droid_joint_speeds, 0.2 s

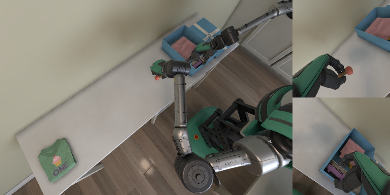R joints 117 23 -107 103 80 -72 78, 490 11 102, -25 -2 -97, 97 7 -25, 42, tips 15 18 124, 24 75 125, 6 76 125, -10 41 60, -22 40 54. L joints 91 71 -71 111 75 -73 31, 535 275 163, -8 0 -100, -98 17 8, 7, tips 15 -37 124, 23 -58 125, 6 -59 125, -10 -43 56, -22 -42 51. Torso joints 198. Base. Camera 331 553 759, 26 -22 -94, -64 -77 1

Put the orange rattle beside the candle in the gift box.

[0.05, 0.07, 0.04, 0.03, 0.05, -0.04, -0.06, 0.54, 0.000, 0.000, 0.000, 0.000, 0.000, 0.000, 0.000, 0.000, 0.000, 0.000, -0.004, 0.021, 0.001, -0.002, 0.015, 0.00, -0.04, 0.00, 0.02, -0.03, -0.02, 0.05, 1.00, 0.000, 0.000, 0.000, 0.000, 0.000, 0.000, 0.000, 0.000, 0.000, 0.000, 0.000, 0.000, 0.000, 0.000, 0.000, 0.000, 0.000, 0.000, 0.00]
